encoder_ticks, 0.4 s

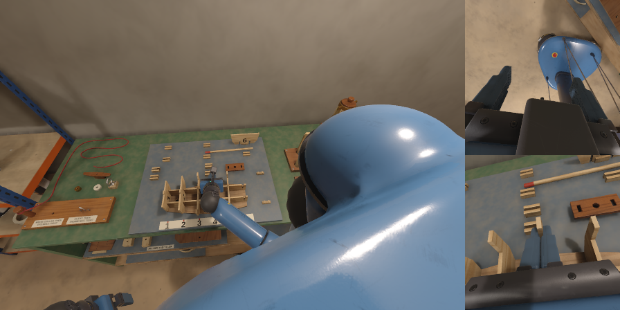R joints -17 -14 111 -44 -63 -122, 489 -237 971, 69 -44 -58, -54 -84 0, 5. L joints 19 -22 137 0 -115 -19, 271 281 985, 0 0 -100, 0 -100 0, 94. Torso joints 796. Base. Head -38 53. Camera 88 -46 1713, 47 -37 -80, -62 -79 0
1857,1886,3312,1544,1336,662,5,2263,1795,3605,2048,745,1834,94,796,0,0,2048,1616,2650

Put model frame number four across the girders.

1858,1886,3291,1536,1351,678,0,2263,1795,3605,2048,745,1834,94,796,0,0,2048,1616,2650
